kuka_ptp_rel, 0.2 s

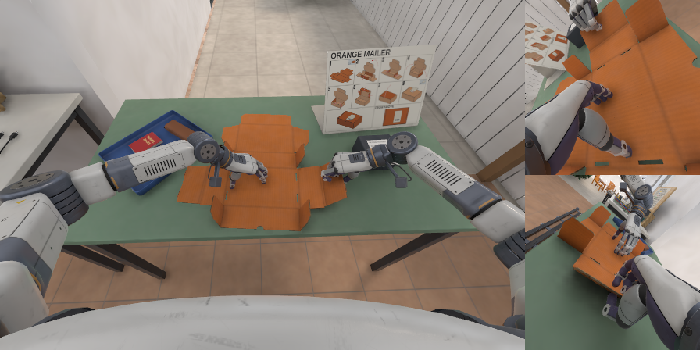R joints 37 51 -50 82 115 -66 -82, 507 -223 822, 2 30 -96, 4 95 30, 4, tips 17 33 103, 19 61 104, 7 43 68, -9 40 60, -21 40 54. L joints 57 36 -80 90 82 -46 -32, 520 51 795, 2 -2 -100, -22 97 -3, 96, tips 15 9 124, 21 -102 125, 4 -103 125, -12 -102 121, -28 -101 104. Torso joints 702. Base. Head 0 55. Camera 118 0 1403, 58 0 -81, 0 -100 0

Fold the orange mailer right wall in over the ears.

R: PTP_REL {A1 -0.78, A2 -0.43, A3 0.89, A4 -1.33, A5 1.72, A6 -0.56, A7 -2.06}
R: GRIP(3.3)
R: SET_middle({middle_x 0.0, middle_y 0.0, middle_z -1.9})
R: SET_ring({ring_x 0.0, ring_y 0.5, ring_z -1.4})
R: SET_little({little_x -0.3, little_y 0.1, little_z -1.5})
L: GRIP(81.1)
